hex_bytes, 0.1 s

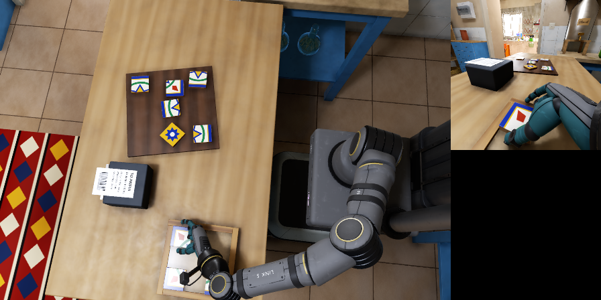R -132 998 24, -67 73 8, 12 0 99, 44, tips 13 0 105, 13 77 105, 5 36 57. Base. Camera 1032, -1 97 26, 100 1 0

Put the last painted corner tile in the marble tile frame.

8388127C48067E47F275E8008008008008008008007FE80F800800800
